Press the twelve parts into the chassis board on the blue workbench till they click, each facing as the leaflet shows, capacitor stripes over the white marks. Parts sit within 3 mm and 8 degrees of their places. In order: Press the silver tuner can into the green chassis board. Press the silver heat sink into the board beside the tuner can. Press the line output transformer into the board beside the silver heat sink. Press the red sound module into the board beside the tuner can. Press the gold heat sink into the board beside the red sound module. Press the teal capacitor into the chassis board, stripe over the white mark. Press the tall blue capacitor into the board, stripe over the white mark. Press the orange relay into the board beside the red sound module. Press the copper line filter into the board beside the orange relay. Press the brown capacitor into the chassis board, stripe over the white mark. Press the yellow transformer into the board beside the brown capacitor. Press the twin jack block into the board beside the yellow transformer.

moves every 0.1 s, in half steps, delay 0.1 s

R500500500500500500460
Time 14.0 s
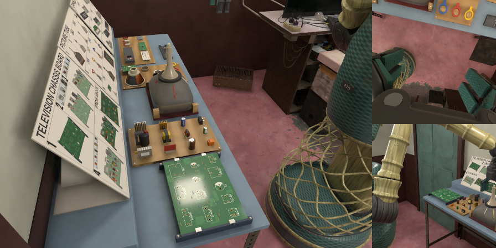C541 R537580543500600500484500599112e620474469

R498494496500500500460
R496484489500500500460e513492506
R488476468500500500460e525486511
R476474445500498500460e526490501
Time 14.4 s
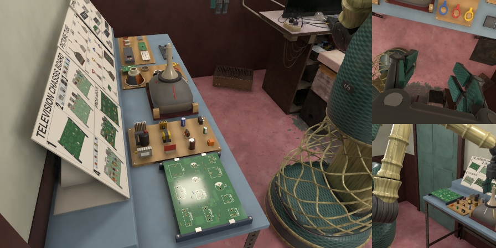C541 R536578541500600500484500599065e621473469

R464478419500498500471e522492495
R452484399500498500500e518492500
R450490392e511498496
R450496392e503500497
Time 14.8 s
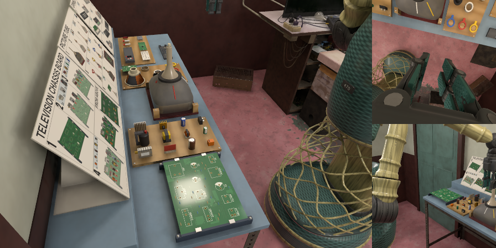C541 R527573522500600500483500599030e626471469

R450502389499498502500e494504495
R449506388497496500500e487504500
R449508388e480508502
R449510391499498502500e477506512
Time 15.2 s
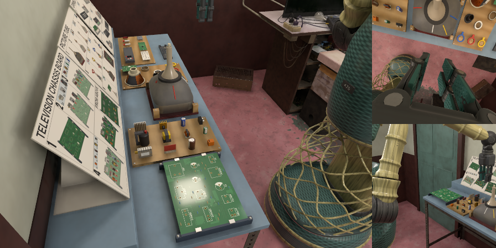C541 R516574498501600500481500598030e625472467

R450512389499498502500e471508512
R450514389e464514509
R447518389497498500500e454518514
R449520391497496500500e451522508
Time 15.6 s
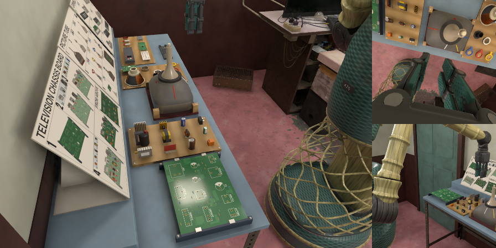C541 R505576474500600501480499598030e619475468

R450524392e447526507
R450526389499498502500e444534494
R449530391499498502500e440538493
R450534392e440544481
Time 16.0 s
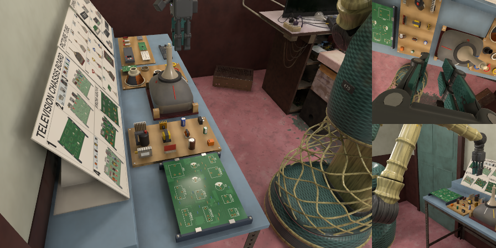C541 R494581450500600501478500598030e608481468

R452538396497498500500e436550485
R452540396e435556481
R451546397499498502500e434564475
R452554399499496502500e433570477
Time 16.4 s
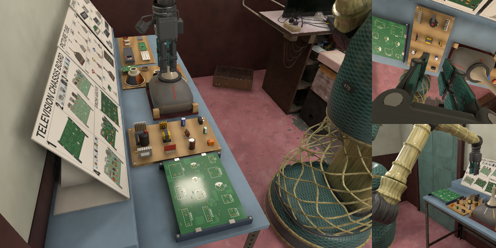C541 R484589428501600500477500597030e594492463

R457564403e437576470
R459572410499498502500e436580477
R464580422e442580479
R470586440
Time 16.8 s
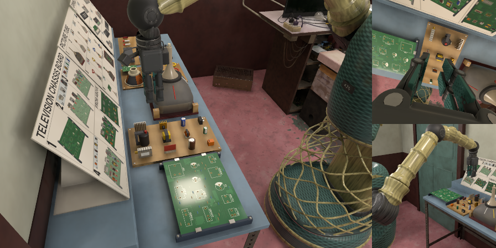C541 R475603407501600501475500597030e580508457

R481582460e463560484
R493572478e469542505
R497552495
R499534502
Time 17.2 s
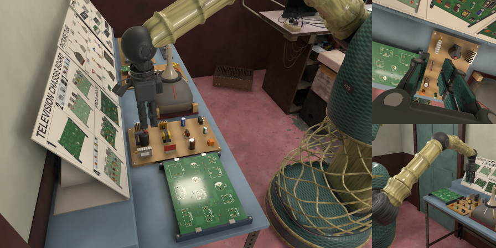C541 R471619400501600500475500597030e571522454

R500516500
hold
R502502501
hold
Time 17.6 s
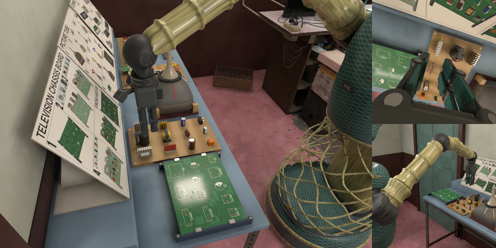C541 R471622400500600500475500597030e570524454

R500500500
hold
hold
R497496500
R494488500
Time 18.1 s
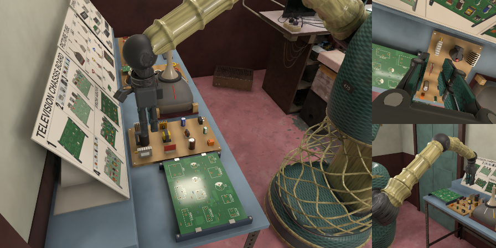C541 R471622400500600500475500597030e570524454

R487502502
R479530503
R477560502
R483576501
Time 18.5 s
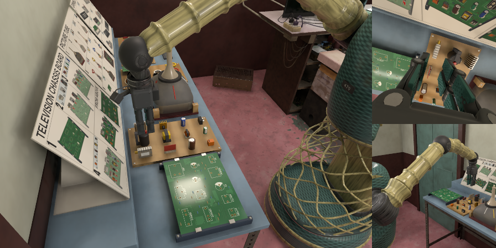C541 R467626400500600500476500597030e568527454

R490574502
R496564502
R497544500
R500528500
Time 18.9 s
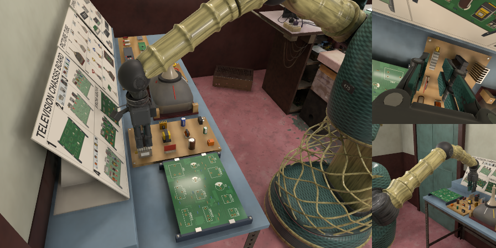C541 R465641401501600500475500597030e563537453

R500512500
hold
R501502498
hold
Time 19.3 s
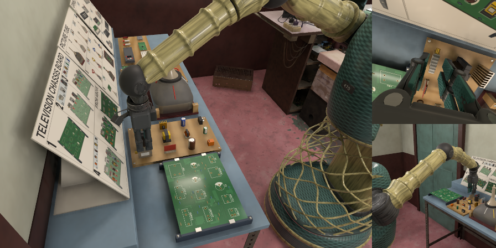C541 R465644401500600500475500597030e563539453

hold
R502500501
R500506503
R500514503
R500528500
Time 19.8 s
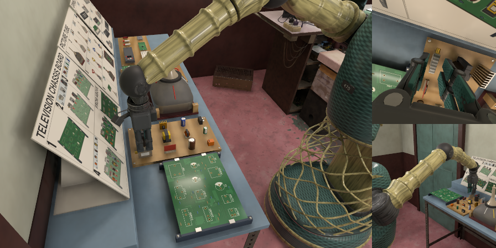C541 R465644401500600500475500597030e563539453

R500538500
R500536500
R500524500
R501512498
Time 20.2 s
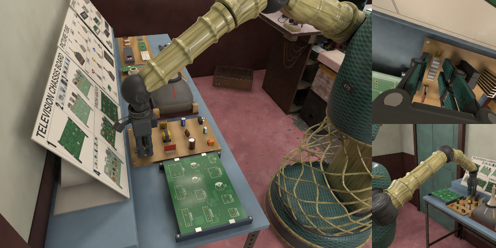C541 R465651401500600500475500597030e561543452

R501504498500498500470
hold
hold
hold
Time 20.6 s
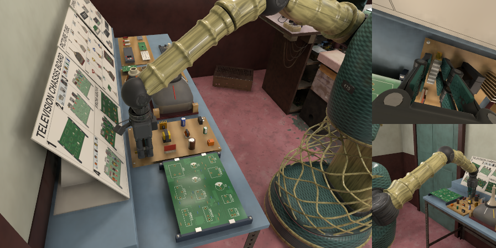C541 R465653401500600500475500597012e561544452

R500498500
R500488500
R501472498
R509454489500492500500
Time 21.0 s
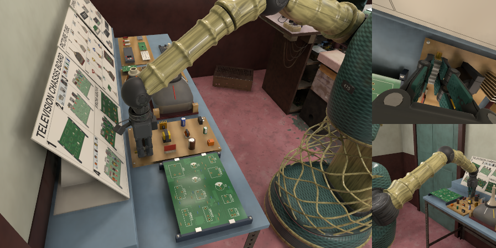C541 R465652401500600500475500597012e561543452

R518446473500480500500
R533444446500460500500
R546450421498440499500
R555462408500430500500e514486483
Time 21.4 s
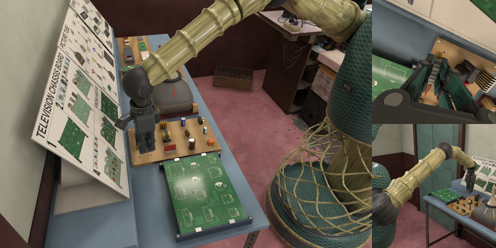C541 R469642395500600500459500591012e564537451

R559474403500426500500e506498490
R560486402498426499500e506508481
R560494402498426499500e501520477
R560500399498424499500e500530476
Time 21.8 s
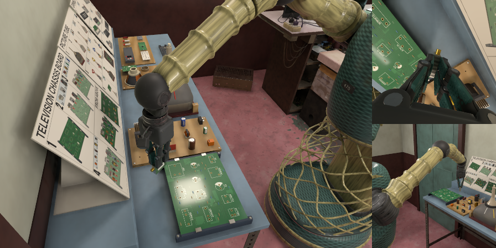C541 R481635374500600500418500557006e567536447

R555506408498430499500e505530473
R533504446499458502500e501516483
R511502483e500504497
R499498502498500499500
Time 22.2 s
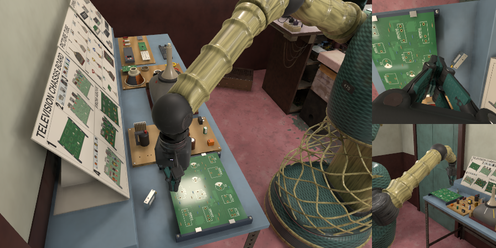C541 R492636356500600501401500513000e568541441

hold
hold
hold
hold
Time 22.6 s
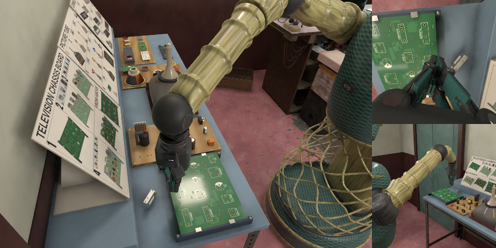C541 R492636356501600500401501512000e567541442

R497498500496502502535
R494496500492502503500
R489496504486506507500
R483498504479510509500
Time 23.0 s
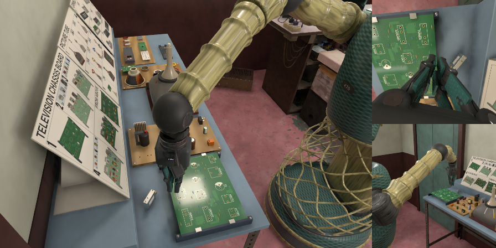C541 R491636356499600497401500513017e567540443

R479502506474510509500
R476506506471510509500
R475506505470512511500
R478504505470512511500
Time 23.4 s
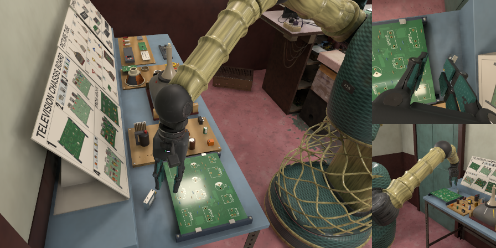C541 R487636357491598480402496521035e564535453

R478506505469512508500
R476508506469510508500
R475510508469510508500
R476510506468510507500
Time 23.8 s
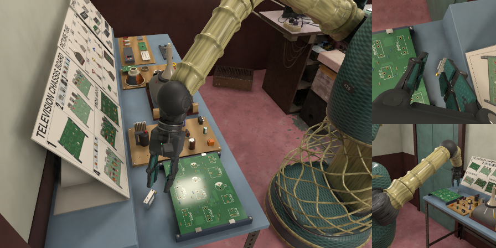C541 R482638358482590460405495530035e561533464

R478512505468510507500
R478514505468510507500
R480514504472508505500
R485514503479506503500
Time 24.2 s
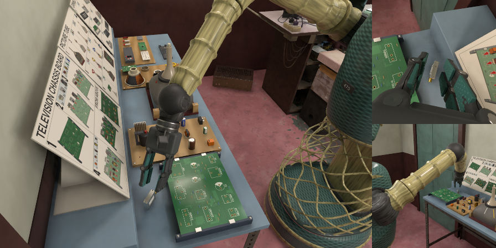C541 R477640359474577442408498538035e555537475

R492516501487502502500
R497516500
R500510500
R502504501
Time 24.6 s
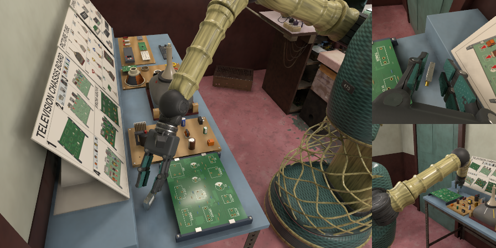C541 R474644359471571435409500541035e551543481

hold
R500500500
hold
hold
R501504498
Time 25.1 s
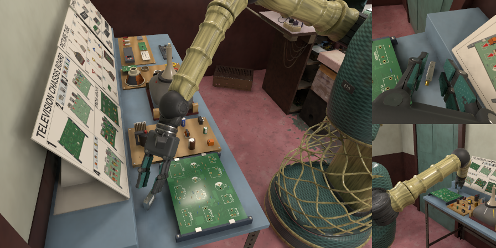C541 R474644360471571435409500541035e551544481

R501508498500498500500
R500514500
R499522502
R500534500
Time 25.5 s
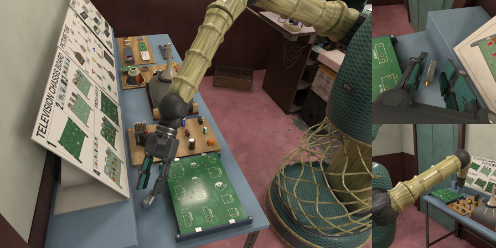C541 R474647359472571435408500540035e551545481

R501542498
R500534500
R500520500
R502508501
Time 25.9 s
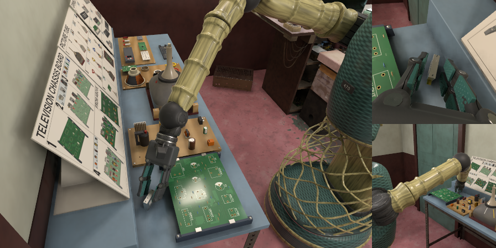C541 R474654359472571435408500540035e549550480

R500504500
hold
hold
R503498500500500500465
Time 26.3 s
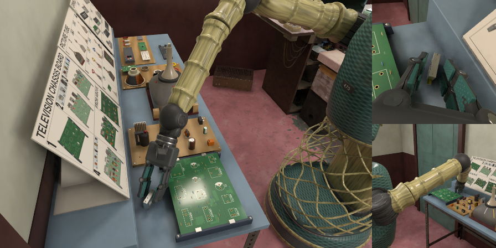C541 R474655359472571435408500540035e549551480

hold
R500500500
hold
R500498500
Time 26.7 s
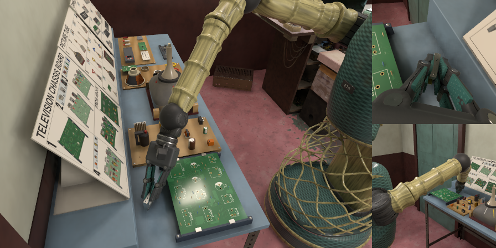C541 R474655359472571435408500540012e549551480

R500488500
R500476500
R503462500501500498500
R506456502504502495500
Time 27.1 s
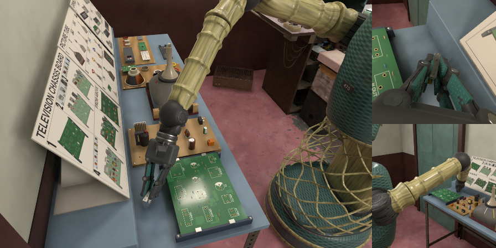C541 R474652359472571435408500540012e549549481

R515458507508504488500
R526468509513504479500
R532476512518506473500
R534484513520508470500
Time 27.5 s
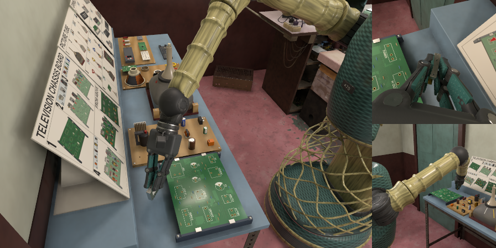C541 R478644361478578441410508543012e553541479

R535486514522508469500
R535488514522508469500
R535492514522510471500
R535494514523510473500
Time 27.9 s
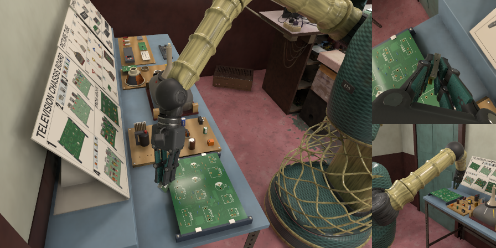C541 R486641364494589454416520551012e557535473

R538494514523510473500
R537494516523510473500
R535496514525510471500e506510468
R535498514526510472500
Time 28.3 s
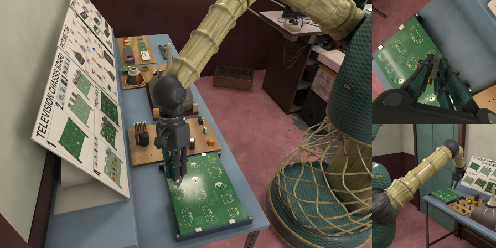C541 R494639368509595470425527561012e560532466

R535500514525510474500
R535498514526510475500
R537498516526510475500
R538500514526510475500
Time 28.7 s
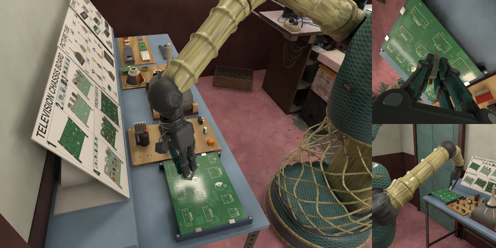C541 R501639371526596486436528572012e562534459

R535500514528510477500
R535502514529510478500
R535504514529510478500
R535504514529510478500
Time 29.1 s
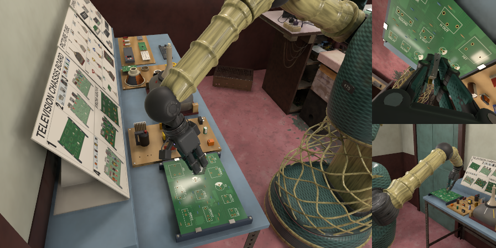C541 R509639374541591502446522581012e563538452

R537504516529510478500
R537506516531508479500e493544478
R535508514531508479500e488552487
R532512514530508481500e492548482
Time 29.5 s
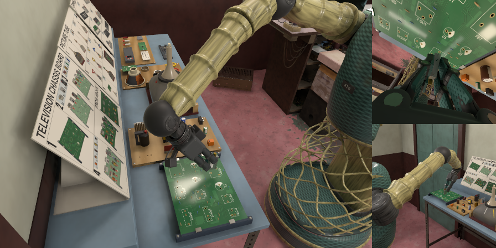C541 R516639377555582518455511589012e563545446

R528516511524506484500e496542480
R523518507519504487500
R512518505511502493500
R505518504
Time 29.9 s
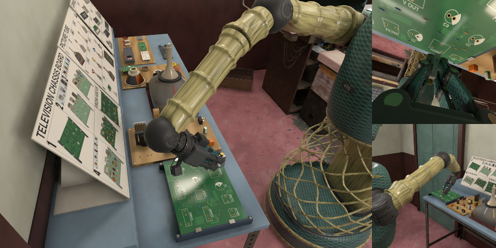C541 R522643379564571528460501591012e562554443

R502512501
hold
hold
hold
R502506501500508500500
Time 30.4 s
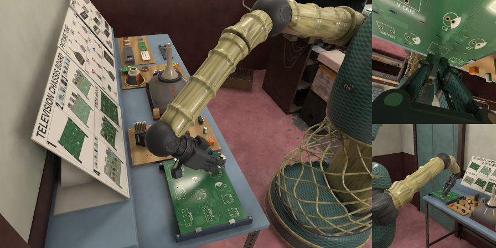C541 R522645380564571528460500591012e562556442

R502512501502516501500
R500514503500514500500
R500510503
R500506500
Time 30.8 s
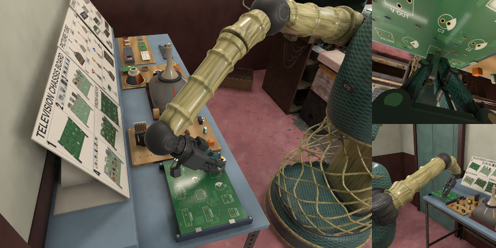C541 R522647380566571524467500594012e561556444

hold
hold
R500502500500500500540
R500502500500500500540
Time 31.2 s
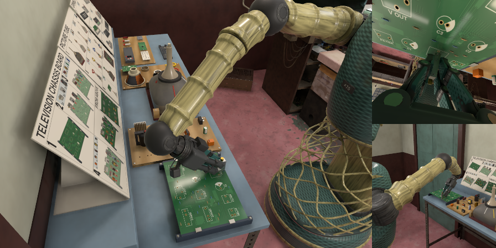C541 R522648380567571523467500594012e560556444

R500502500502500501540
R500500500500500503534
hold
hold
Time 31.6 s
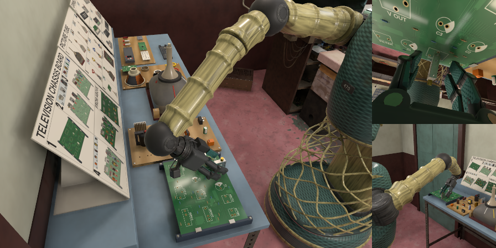C541 R522648380566571523467499595060e561556444

R500500500
Re487510518
Re477520533
R500500500e474526536
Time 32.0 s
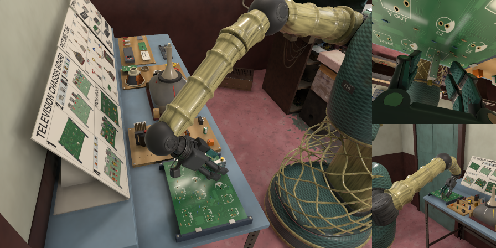C541 R522648380566572523467499594060e560556446

R501500498500500497500e477532533
Re478534531
Re480532533
Re480534533
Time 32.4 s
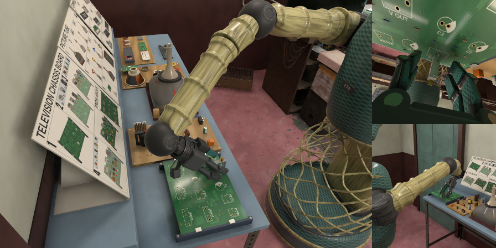C541 R522648380566571523467500594060e555563453

R500498500500500500500e482534530
Re484538531
R501486498500500503500
R502474501499498507500
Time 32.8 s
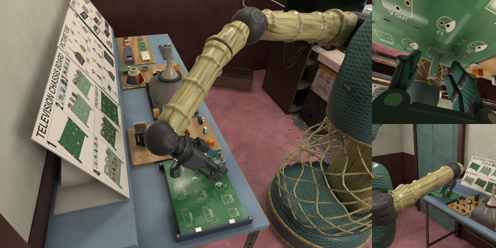C541 R522648380566571523467499594060e550570459

R506462502497498516500e500448524
R510464503496498526500e501432533
R507468504497498531500
R507474504496496536500
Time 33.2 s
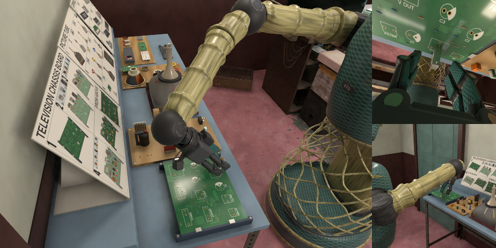C541 R523642381557579523466497594060e551561464

R509482502496496536500
R509484505496498536500
R508488506494498537500e520428525
R507488504493496536500
